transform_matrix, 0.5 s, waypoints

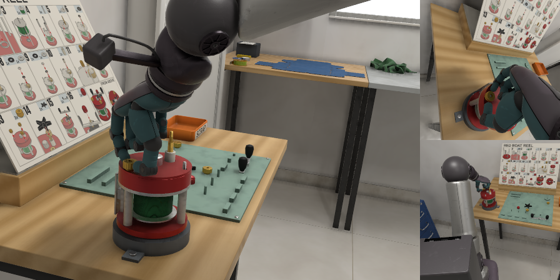R 624 -48 104, 0 0 -100, 50 -87 0, 13, tips 17 27 106, 17 67 107, 7 44 68, -10 42 59, -22 40 54. Base. Camera 588 554 339, -10 -95 -29, -99 8 8
matrix: 0.866 0.500 0.003 0.624 0.500 -0.866 0.000 -0.048 0.003 0.002 -1.000 0.104; gripper: 0.013; thumb: 0.017 0.027 0.106; index: 0.017 0.067 0.107; middle: 0.007 0.044 0.068; ring: -0.010 0.042 0.059; little: -0.022 0.040 0.054
base: 0.000 0.000 0.000

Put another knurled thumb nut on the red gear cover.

matrix: 0.818 0.575 0.001 0.620 0.575 -0.818 -0.001 -0.074 0.000 0.002 -1.000 0.145; gripper: 0.017; thumb: 0.017 0.024 0.106; index: 0.017 0.070 0.107; middle: 0.007 0.044 0.073; ring: -0.010 0.041 0.064; little: -0.022 0.040 0.058
